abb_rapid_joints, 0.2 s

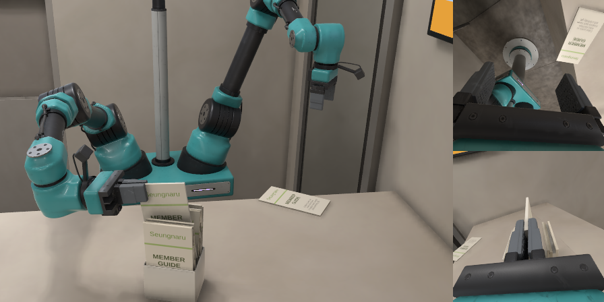R joints 3 56 39 81 69 83, 868 -150 240, 39 91 15, 92 -39 -4, 5. L joints 2 -1 108 -21 75 53, 420 433 259, -2 1 -100, 75 -66 -2, 94. Camera 1820 -218 733, -89 23 -39, 24 97 2
T_ROB_R: MoveAbsJ [3.5,55.8,39.3,81.3,69.3,82.7], vmax, fine, tool0;
T_ROB_R: g_MoveTo 4.7;
T_ROB_L: MoveAbsJ [2.2,-1.1,107.9,-21.2,74.5,52.6], vmax, fine, tool0;
T_ROB_L: g_MoveTo 94.0;

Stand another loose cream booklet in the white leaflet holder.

T_ROB_R: MoveAbsJ [3.7,56.2,40.0,80.7,69.2,81.9], vmax, fine, tool0;
T_ROB_R: g_MoveTo 5.7;
